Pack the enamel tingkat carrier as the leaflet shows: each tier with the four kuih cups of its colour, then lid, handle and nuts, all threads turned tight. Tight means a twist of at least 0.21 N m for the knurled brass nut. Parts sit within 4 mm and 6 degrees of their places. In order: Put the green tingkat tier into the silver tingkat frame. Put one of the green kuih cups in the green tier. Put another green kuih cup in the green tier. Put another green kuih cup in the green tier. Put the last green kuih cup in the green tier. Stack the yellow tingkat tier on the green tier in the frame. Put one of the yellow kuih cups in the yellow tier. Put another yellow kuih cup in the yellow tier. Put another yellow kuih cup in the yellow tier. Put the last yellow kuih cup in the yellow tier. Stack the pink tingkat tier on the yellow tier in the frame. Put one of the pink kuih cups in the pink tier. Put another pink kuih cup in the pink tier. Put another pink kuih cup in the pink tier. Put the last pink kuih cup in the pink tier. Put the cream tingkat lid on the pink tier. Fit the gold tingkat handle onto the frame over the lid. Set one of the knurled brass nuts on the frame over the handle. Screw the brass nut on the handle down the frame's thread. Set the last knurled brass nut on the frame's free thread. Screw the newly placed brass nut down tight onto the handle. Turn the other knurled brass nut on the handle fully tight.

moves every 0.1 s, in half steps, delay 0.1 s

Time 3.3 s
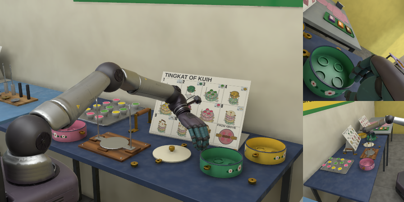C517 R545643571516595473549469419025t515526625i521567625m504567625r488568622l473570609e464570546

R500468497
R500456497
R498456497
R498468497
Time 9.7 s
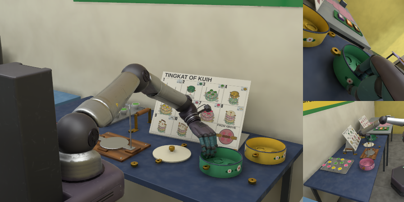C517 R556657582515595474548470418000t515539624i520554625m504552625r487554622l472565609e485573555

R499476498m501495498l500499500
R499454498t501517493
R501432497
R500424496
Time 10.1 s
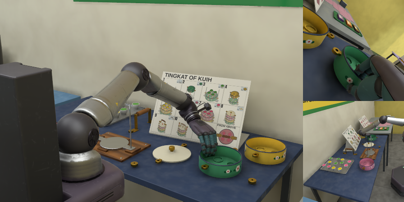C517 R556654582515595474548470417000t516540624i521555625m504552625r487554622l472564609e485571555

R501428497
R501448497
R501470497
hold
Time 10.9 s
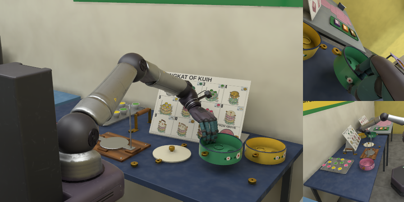C517 R556641582515595474548470417000t516540624i521555625m505552625r487554622l472564609e483564553

R483468499500492500500e490468495
R454452505499480498500
R420442514497466499500
R387434522497452499500
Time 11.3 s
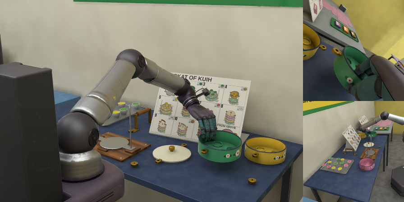C517 R554638582516595474551470419000t516540624i521555625m505552625r487554622l472564609e481559552

R364428527497442499500
R352422527496438498500
R347422526496436498500e395392433
R347420526496434498500t499517493m500495497l500499500
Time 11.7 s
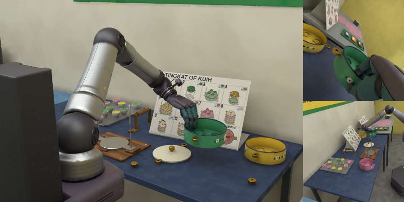C517 R534627587524595480572469438000t516540624i521555625m505552625r487554622l472564609e463540547

R347422526497434499500
R350420526496434498500
R348422527496436498500
R350420526498436497500
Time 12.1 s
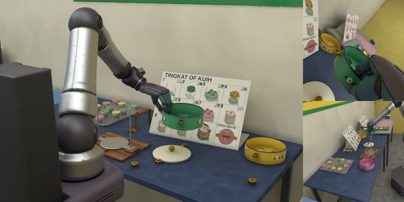C517 R510615592531594488589467469000t516540624i521554625m504551625r487553622l472563609e449525533

R350422526499434498500
R351420525499434498500
R350420526499434498500
R350420526500434496500
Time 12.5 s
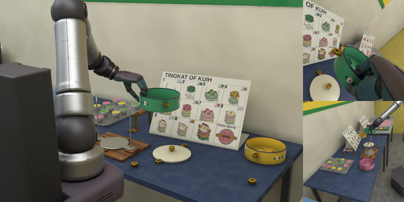C517 R485602598534594500594466504000t516540624i521554625m504551625r488553622l472563609e442515519

R350424526500434496500
R351440525501434497500
R358464524501436497500
R379512520501446497500
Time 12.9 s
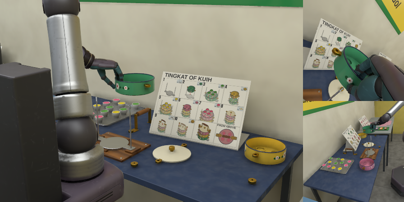C517 R461590603533594512586465538000t516540624i521554625m504551625r488553622l472563609e440510507

R406558515502460499500
R444592508502476499500
R471604502500486500500
R490590499
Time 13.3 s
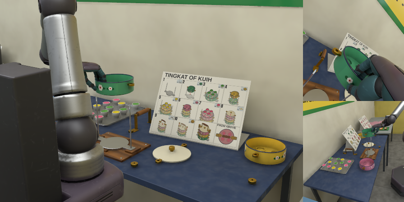C517 R443596606530593520573464558000t516540624i521554625m504551625r488553622l472563609e437511507

R498568497
R501538497
hold
R501504497
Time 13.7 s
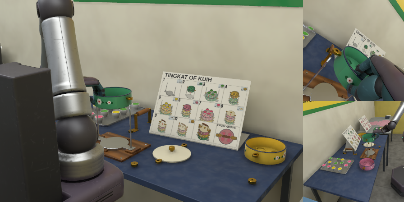C517 R442609607529593521571464561000t516540624i521554625m504551625r488553622l472563609e434514514

R500498496502500499500
hold
hold
R501496497502500499500
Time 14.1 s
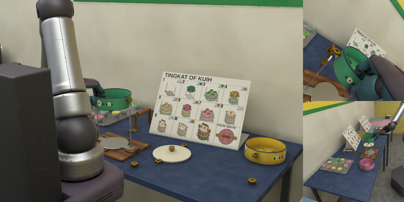C517 R442610607529593521571464560000t516540624i521554625m504551625r488553622l472563609e434514514

hold
R499504498503500498500
R499514498503498498500t498517493r501496498l501499500
R498522497505498497500
R500524496
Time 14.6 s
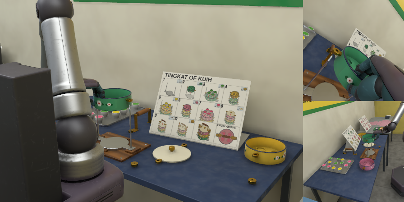C517 R442611607529593522571463560000t516540624i521554625m504551625r488553621l472563609e433514514

R501522497
R501522497
R501516497
hold
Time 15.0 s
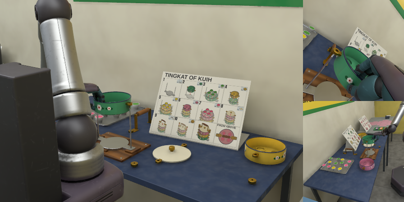C517 R442615607530592524570462560000t516540624i521554625m504551624r488553621l473563609e432516517

R501502497
hold
hold
hold
R501512497500500500500
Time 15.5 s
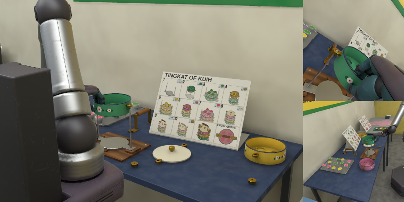C517 R442616607530592524570462560000t516540624i521554625m504551624r488553621l473563609e431516517

R501528497
R501556497
R501576497500500500500
R501592497e477544559
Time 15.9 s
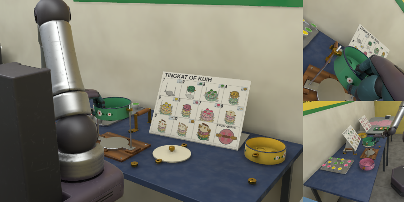C517 R442622607529593523570463560000t516540624i521554625m504551624r488553621l473563609e430518520

R501600497e475552562
R501604497e473556563
R501600497e468560559
R501586497e469556549
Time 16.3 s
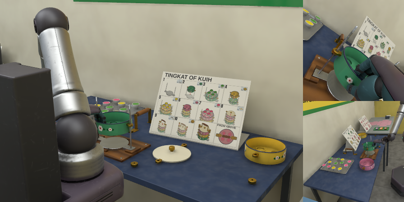C517 R442639607529593523570463561000t516540624i521554625m504551624r488553621l473563609e426526530

R500568496
R500548496
R498532497
R499518498
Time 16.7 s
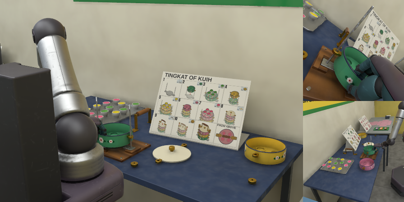C517 R442650607529593523571463560000t516540624i521554625m504551624r488553621l473563609e422534537

hold
hold
R501500497
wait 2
R501502497501498502500t499508497i499495498m500498499r500498499
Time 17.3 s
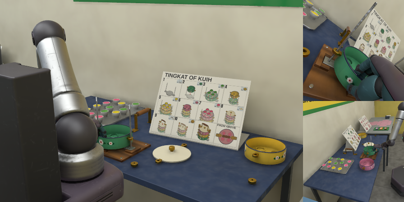C517 R442652607529593523570463560000t516540624i521554625m504551624r488553621l473563609e421536538

R501498497t500499500i500499500m500499500r500499500
R501486497t500498500i500502500m500502500r500502500l500502500
R501470497t500496500i500504500m500504500r500505500l500505500
R501440497t499490500i500511500m500508499r499515501l500510500
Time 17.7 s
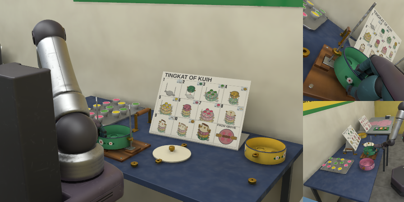C517 R442651607528593523570463561003t516537624i521556625m504553625r488554621l473564609e421535538

R501410497t499488500i500511500m500513500r500512500
R501388497t500492500i500507500m500511501r500508500l500502500
R501374497t500497500
R501368497
